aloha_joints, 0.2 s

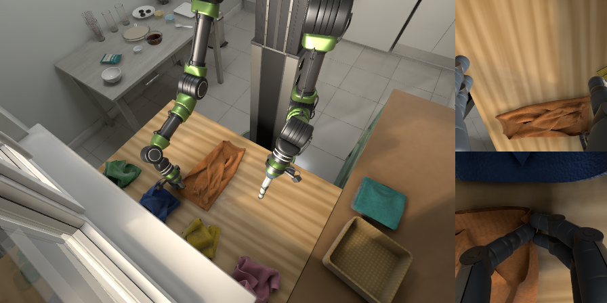R joints -5 28 55 40 -81 89, 620 -99 818, 0 0 -100, 1 -100 0, 0, tips 0 -5 142, 12 7 145, -12 8 145. L joints 16 -1 132 16 -94 154, 460 306 1041, 3 8 -100, 96 -27 0, 126, tips 0 76 145, 12 -74 147, -12 -74 146. Torso joints 698. Base. Camera 820 407 1833, -40 -35 -85, -57 82 -7
[0.275, -0.010, 2.310, 0.284, -1.638, 2.681, 1.00, 0.000, 0.076, 0.145, 0.012, -0.074, 0.147, -0.012, -0.074, 0.146, -0.096, 0.481, 0.958, 0.701, -1.412, 1.554, 0.00, 0.000, -0.005, 0.142, 0.012, 0.007, 0.145, -0.012, 0.008, 0.145, 0.698, 0.000, 0.000, 0.000]

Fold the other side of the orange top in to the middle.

[0.275, -0.010, 2.311, 0.284, -1.638, 2.681, 1.00, 0.000, 0.075, 0.145, 0.012, -0.074, 0.147, -0.012, -0.074, 0.147, -0.099, 0.481, 0.959, 0.701, -1.410, 1.557, 0.00, 0.000, 0.009, 0.134, 0.012, -0.005, 0.139, -0.012, -0.005, 0.139, 0.698, 0.000, 0.000, 0.000]
